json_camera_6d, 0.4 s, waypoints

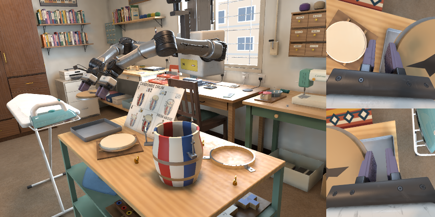R -482 -113 1460, -44 88 -17, -65 -18 74, 21. L -331 -72 1290, -42 89 -17, -66 -17 73, 21. Base. Camera 536, -7 -96 -29
{"right": {"position": [-0.482, -0.113, 1.460], "rotation": [-0.620, -0.438, -0.651, -0.649, -0.180, 0.739], "gripper": 0.021}, "left": {"position": [-0.331, -0.072, 1.290], "rotation": [-0.621, -0.426, -0.658, -0.659, -0.171, 0.733], "gripper": 0.021}, "base": [0.000, 0.000, 0.000]}

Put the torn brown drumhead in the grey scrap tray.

{"right": {"position": [-0.479, -0.112, 1.457], "rotation": [-0.621, -0.437, -0.651, -0.653, -0.172, 0.738], "gripper": 0.022}, "left": {"position": [-0.333, -0.073, 1.292], "rotation": [-0.619, -0.426, -0.660, -0.657, -0.179, 0.732], "gripper": 0.022}, "base": [0.003, -0.010, -0.026]}
